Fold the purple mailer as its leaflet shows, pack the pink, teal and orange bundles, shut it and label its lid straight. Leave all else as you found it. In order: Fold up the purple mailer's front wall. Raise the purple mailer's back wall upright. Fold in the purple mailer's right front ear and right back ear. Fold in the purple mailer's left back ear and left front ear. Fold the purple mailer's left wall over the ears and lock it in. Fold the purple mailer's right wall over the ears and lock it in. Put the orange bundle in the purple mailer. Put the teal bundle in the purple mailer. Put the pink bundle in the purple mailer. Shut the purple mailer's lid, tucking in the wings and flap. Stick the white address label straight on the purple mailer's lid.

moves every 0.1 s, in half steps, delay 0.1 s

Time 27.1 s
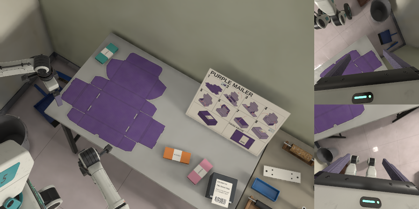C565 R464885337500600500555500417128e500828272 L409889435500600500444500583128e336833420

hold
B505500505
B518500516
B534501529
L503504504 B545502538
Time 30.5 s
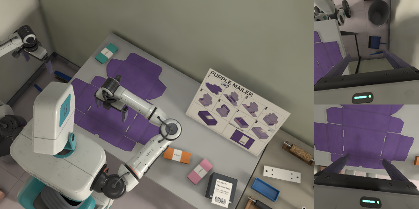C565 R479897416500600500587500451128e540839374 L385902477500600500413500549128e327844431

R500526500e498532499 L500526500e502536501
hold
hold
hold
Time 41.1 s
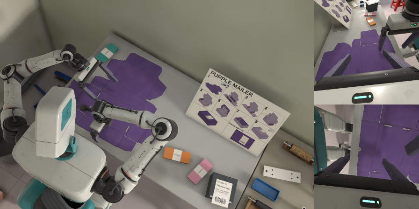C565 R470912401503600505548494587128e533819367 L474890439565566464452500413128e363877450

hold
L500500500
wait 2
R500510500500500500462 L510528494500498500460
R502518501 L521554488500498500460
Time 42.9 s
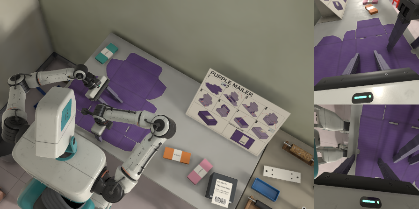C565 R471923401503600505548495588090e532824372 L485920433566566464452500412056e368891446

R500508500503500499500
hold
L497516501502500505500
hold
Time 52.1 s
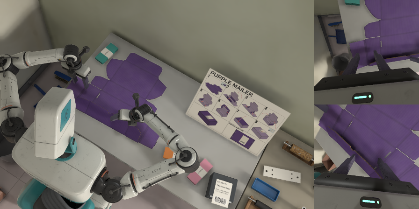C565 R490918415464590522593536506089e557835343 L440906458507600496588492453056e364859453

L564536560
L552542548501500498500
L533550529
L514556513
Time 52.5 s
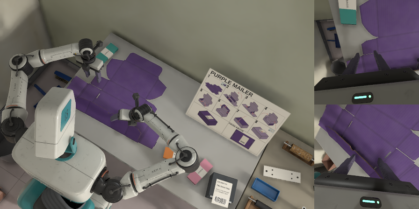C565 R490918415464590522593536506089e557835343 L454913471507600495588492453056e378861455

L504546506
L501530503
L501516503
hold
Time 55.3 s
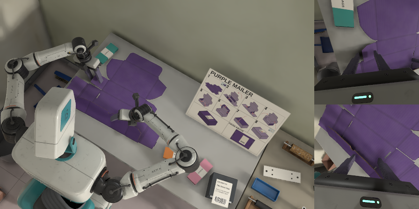C565 R490918415464591522593536506089e557835343 L455919472524596487584472454056e371868453

hold
L503506504
hold
L503506504
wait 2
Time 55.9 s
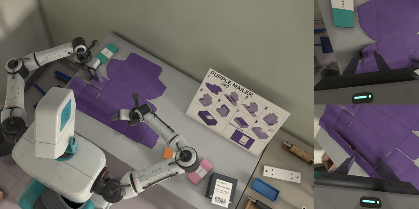C565 R490918415464591522593536506089e557835343 L455920472524596487584473454056e371868453

hold
L513492495487502489500
L523482489476504477500
L525472490468508475500
L527468491463512480500
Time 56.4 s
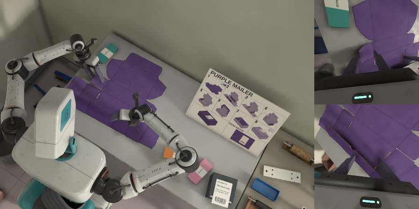C565 R490918415464591522593536506089e557835343 L458917470534591475580458456057e370869453

L536476486459516484500
L540490482459520489500
L532504484467520495500
L525514490476518504500
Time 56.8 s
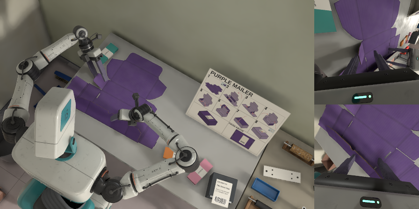C565 R490918415464591522593536506089e557835343 L464912467537575445569438462056e382871454

L521520493480518508500
L516514494486512506500
L508508497
hold
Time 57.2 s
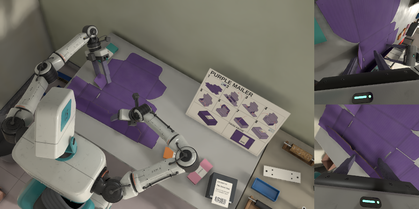C565 R490918415464591522593536506089e557835343 L467914465528568432567436464056e403869451

hold
L503504504500500500460
L500506504500500500460
L495512506501500503460
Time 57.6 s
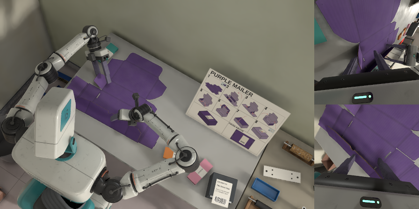C565 R490918415464591522593536506089e557835343 L467915465528568433567436463056e404869451

L488516510
L485520513501500503460
L486522511502500505477
L501520503511500519500
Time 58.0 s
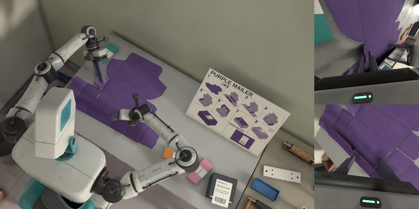C565 R490918415464591522593536506089e557835343 L464918467527570433569438463010e403870451

L512518497517500533500
L512510497513500524500
L506506501505500509500
hold
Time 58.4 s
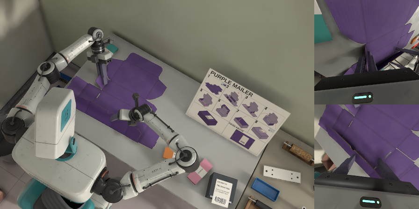C565 R490918415464591522593536506089e557835343 L465920467515579440578453458010e406868450

hold
L504504502500500500491
hold
hold
hold
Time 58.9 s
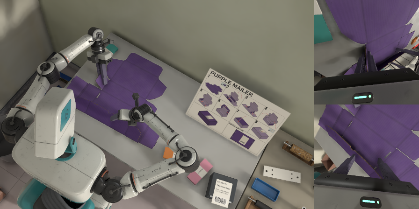C565 R490918415464591522593536506089e557835343 L465920467515579440578453458010e406867450

hold
L501504503
L501504503500500500500
L501502503510500494500
L500498500518502486500
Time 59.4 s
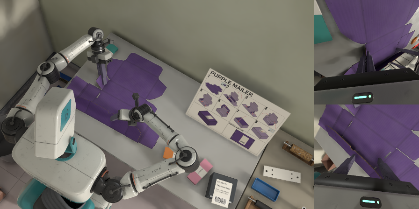C565 R490918415464591522593536506089e557835343 L465920467515579440577453458002e406868450

L498496499522502482500
L498496499527502477500
L496494498530504470500
L495494496534506466500
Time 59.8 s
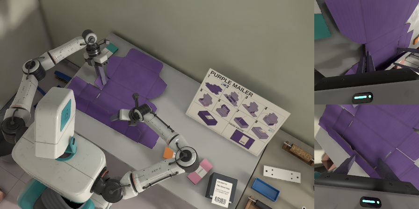C565 R490918415464591522593536507089e557835343 L465919466526585455570451448002e386870454

L495494496535508464500
L495496496534510463500
L494496495534512463500
L495496493534514463500
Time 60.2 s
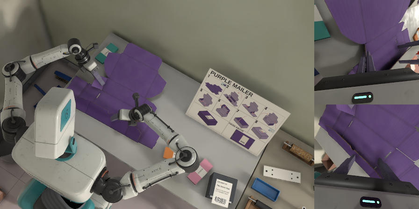C565 R490918415464591522593536507089e557835343 L464916464548584476553450432002e364874451

L495498493533518465500
L494498495530522466500
L494500495529524467500
L494500495529526467500
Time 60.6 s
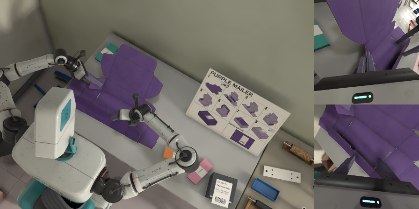C565 R490918415464591522593536507089e557835343 L462915462569572488529457414002e347878443

L495500496528530469500
L495502496527534473500
L497502496527538476500
L497502496527540477500
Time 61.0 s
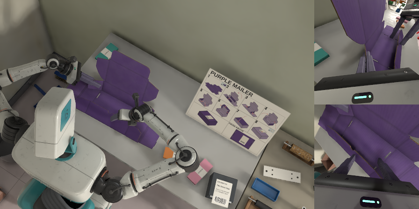C565 R490918415464591522593535507089e557835343 L461915461582556485500473404002e339881437

L497502496525542481500
L499502497526544484500
L499504497524546487500
L501504498518536491500
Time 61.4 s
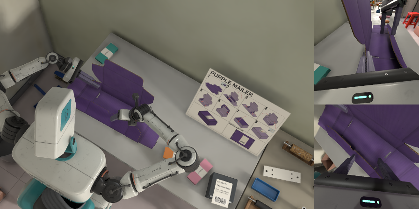C565 R490918415464591522593535507089e557835343 L460914460583546468467494406002e343887438

hold
hold
L502502501502502501500
hold
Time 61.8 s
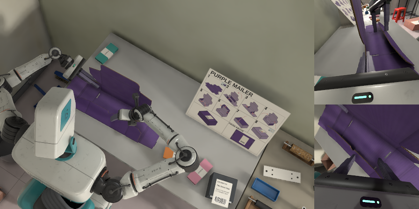C565 R490918415464591522593535507089e557835343 L460915460580545459453503412002e348889440

hold
hold
L502502501499500502517
hold
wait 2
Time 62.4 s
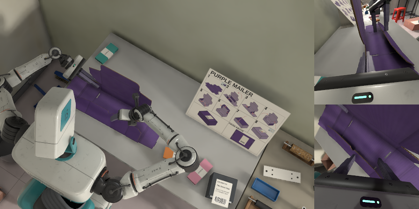C565 R490918415464591522593535507089e557835343 L460915460580545459453503412002e348889440

hold
hold
L509502500489502508500
L525502499469502518500
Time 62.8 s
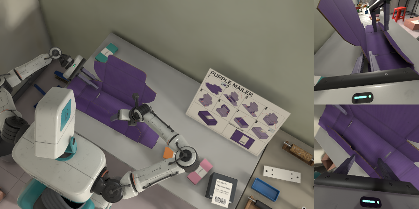C565 R490918415464591522593535507089e557835343 L460915460579545459453504412020e348889440

L540504491466502519500
L551506478481502511500
L552508472494500504500e529502510
L549508473497500501500
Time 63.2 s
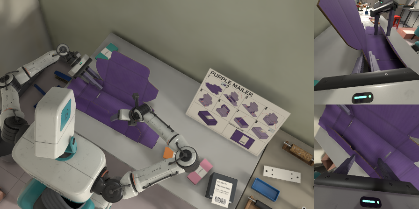C565 R490918415464591522593535507089e557835343 L466915458574545451453483413020e359890444

L539506479497500501500
hold
hold
hold
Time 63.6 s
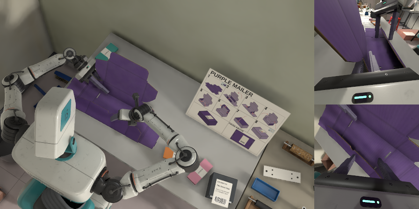C565 R490918415464591522593535507089e557835343 L473915454574545450453481414020e362890445

L503504499509500495481
L502504496518500491500
L501504494520500490500
L501504494520500490500
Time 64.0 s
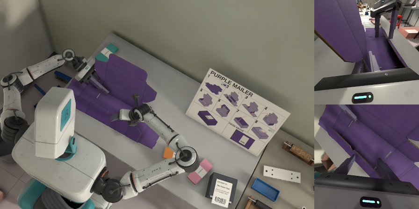C565 R490918415464591522593535507089e557835343 L473915454576545453453489413020e360891444

hold
L503506499503500499500
L503506499
hold
hold
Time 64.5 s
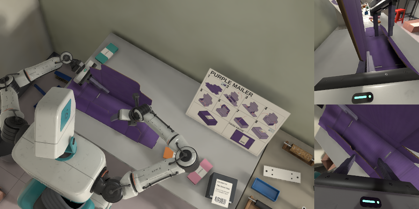C565 R490918415464591522593535507089e557835343 L473915453578545457452500412003e357891443

hold
R500514500497500505537
R498494499498500504500
R494474490497498496500
R488456479498494490500
R488440470508486493500e498464468
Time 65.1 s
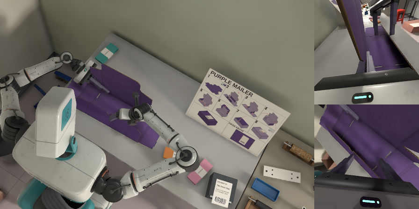C565 R489915414465592520594534507111e557834343 L473915453578545457452499412003e357891443

R492430461520480496500
R510434456531474500500
R528448456537472502500
R553472455538472503500
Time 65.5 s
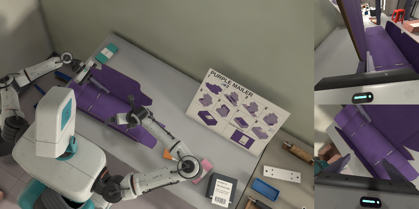C565 R489900406465590528593528525126e559830329 L473915453578545457452499412003e357891443

R571494454539472501500
R579506456539474501500
R575514461540474500500
R553542477539476497500
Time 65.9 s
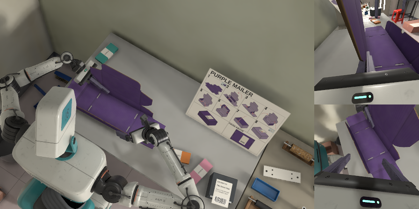C565 R503897396456577546584518551126e562850296 L473915453578545457452499412003e357891443

R530570497536482495500
R519580511524490496500
R516576521511498496500
R520552541502506496500
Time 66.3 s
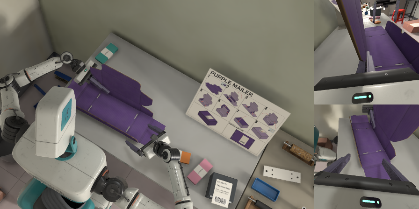C565 R511910394450564558576501565126e556860281 L473915453578545457452499412003e357891443

R526524557501512498500
R528510565500514500500
R530506566500516500500
R529506568500516500500
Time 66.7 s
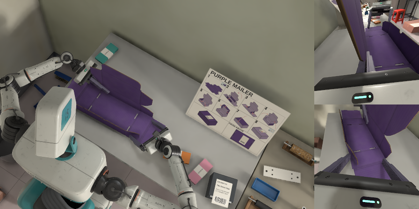C565 R516917405454564562580500560126e561857292 L473915453578545457453499412003e357891443

R528504567501514498500
R517506553502504496500
R501508538503492495500e509492545 L508508466497514507500
R490512535503478495500e510490558 L509510464
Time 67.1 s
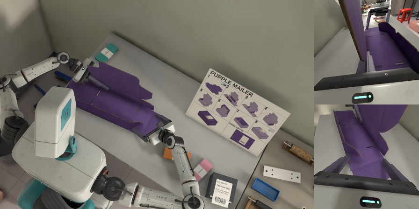C565 R520917414453564560580502560127e563856302 L472915457582543464458503409003e354891441

R479510534504470495500
R483508530504484495500
hold
R495506520
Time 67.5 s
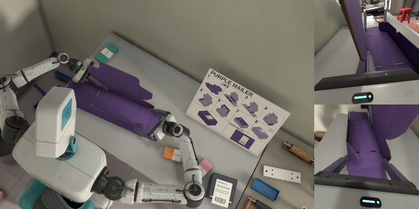C565 R517918417438564546561502579127e565856314 L472915457582544464458503409003e354891442

hold
hold
R505508512504518497500
R514508503504520497500
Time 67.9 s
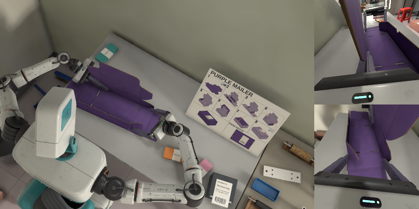C565 R516918417438564546561501580127e565856314 L472915457582545464458503409003e354891442

R522510495504520497500
R529510492504518497500
R530510488503516495500
R530508488503514495500
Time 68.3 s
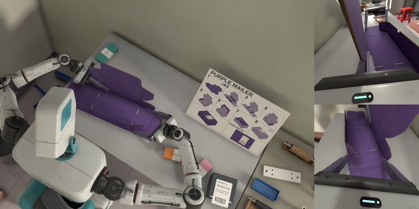C565 R519919414441563550566502575126e564857308 L473915456582545464459502409003e354891442

R518500495
hold
hold
R500500500500502500500
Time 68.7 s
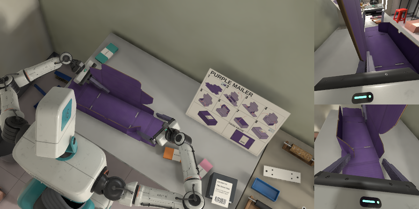C565 R523920413445564554570500571126e564857304 L473915453579545459454500411003e356891442

hold
R500500500
hold
R494500504500496500500
